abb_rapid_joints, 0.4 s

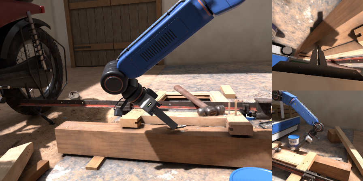R joints -85 85 41 -25 92 -28, 458 754 152, 36 -61 -70, 86 52 0, 5. Camera -314 679 462, 94 25 -23, 24 -97 -6
MoveAbsJ [-84.9,85.4,40.9,-24.7,92.5,-28.5], vmax, fine, tool0;
g_MoveTo 5.1;

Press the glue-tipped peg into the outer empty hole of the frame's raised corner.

MoveAbsJ [-82.2,74.4,53.3,-19.6,80.0,-30.5], vmax, fine, tool0;
g_MoveTo 0.0;
